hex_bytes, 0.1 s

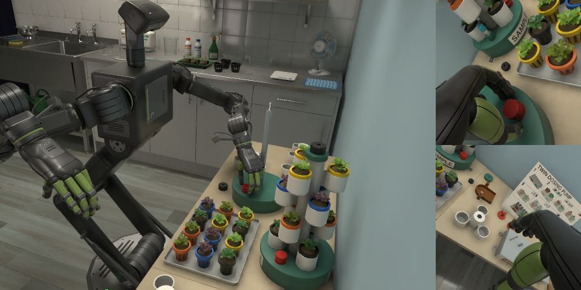R -283 418 564, 0 100 -2, 95 0 -33, 96, tips 15 -12 123, 21 106 124, 4 106 125, -13 107 122, -28 104 102. L 139 650 1006, 1 100 0, -50 1 87, 44, tips 15 -17 124, 24 -75 125, 6 -76 125, -10 -40 64, -22 -40 58. Base. Camera 734, 2 44 90, 100 -6 0

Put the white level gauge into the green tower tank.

7FD8068038008008000008008008008008008008008008008008008008008008007FA88477082080D7E48A9800800800800800800800800800800800800800800800800800800
